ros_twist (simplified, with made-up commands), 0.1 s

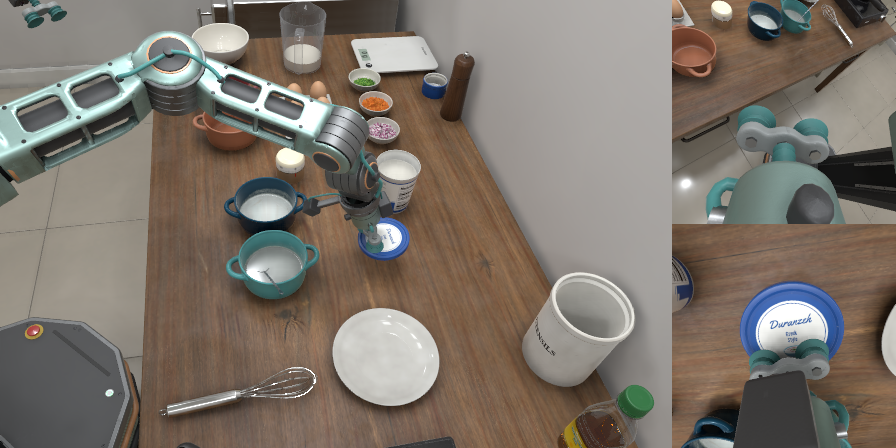R 561 -643 68, 23 -19 -96, -62 -78 1, 0. L 465 40 303, -8 -79 -61, -99 0 14, 40. Camera -40 -915 844, 57 33 -75, 56 -83 6

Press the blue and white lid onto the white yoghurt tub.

right_twist: {linear: {x: 0.117, y: 0.045, z: 0.170}, angular: {x: -0.14, y: -0.20, z: 0.15}}
right_gripper: {position: 0.000}
left_twist: {linear: {x: 0.000, y: -0.001, z: 0.000}, angular: {x: 0.00, y: 0.00, z: 0.00}}
left_gripper: {position: 0.040}
